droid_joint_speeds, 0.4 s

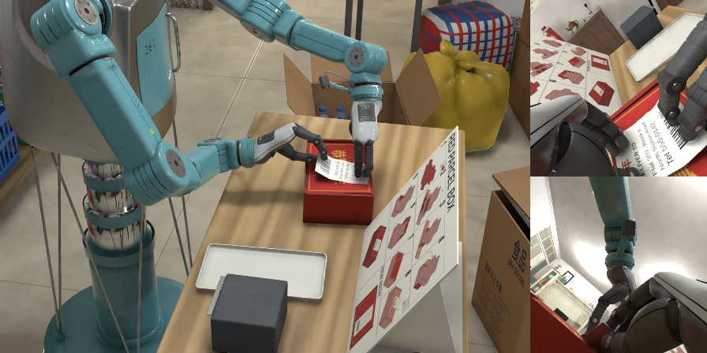R joints 43 21 -97 92 -67 -83 111, 486 -27 98, 88 10 -46, 46 5 89, 0, tips 15 39 124, 22 54 125, 4 54 125. L joints 64 -1 -51 47 66 -65 -47, 571 -36 89, 0 1 -100, -23 97 1, 25, tips 15 -27 124, 21 -67 126, 4 -66 125. Torso joints 327. Base. Camera 660 -1488 1020, -16 82 -55, 98 20 0

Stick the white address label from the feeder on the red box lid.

[-0.05, 0.05, -0.02, 0.13, -0.05, -0.06, -0.06, 0.77, -0.001, -0.028, -0.001, 0.000, 0.018, 0.002, 0.000, 0.019, 0.000, 0.00, 0.00, 0.00, 0.01, 0.00, 0.00, 0.01, 0.71, 0.000, 0.000, 0.000, 0.000, 0.000, 0.000, 0.000, -0.003, 0.001, 0.000, 0.000, 0.000, 0.000]
